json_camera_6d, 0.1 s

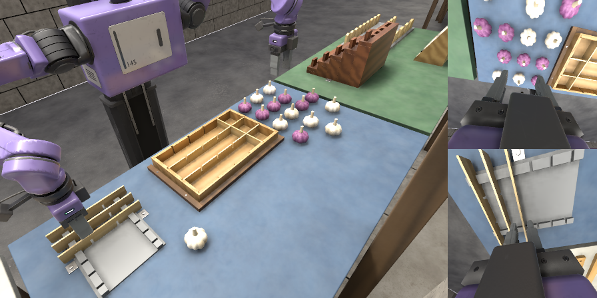R -320 178 597, 5 75 66, 71 44 -55, 22. L 199 -283 927, 5 75 66, -69 51 -52, 60. Base. Camera 582, -5 -75 -66
{"right": {"position": [-0.320, 0.178, 0.597], "rotation": [0.703, -0.499, 0.508, 0.710, 0.437, -0.553], "gripper": 0.022}, "left": {"position": [0.199, -0.283, 0.927], "rotation": [0.723, 0.425, -0.544, -0.688, 0.505, -0.521], "gripper": 0.060}, "base": [0.000, 0.000, 0.000]}

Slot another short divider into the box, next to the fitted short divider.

{"right": {"position": [-0.319, 0.178, 0.599], "rotation": [0.703, -0.498, 0.508, 0.709, 0.437, -0.553], "gripper": 0.022}, "left": {"position": [0.199, -0.283, 0.927], "rotation": [0.723, 0.425, -0.544, -0.688, 0.505, -0.521], "gripper": 0.060}, "base": [0.000, 0.000, 0.000]}
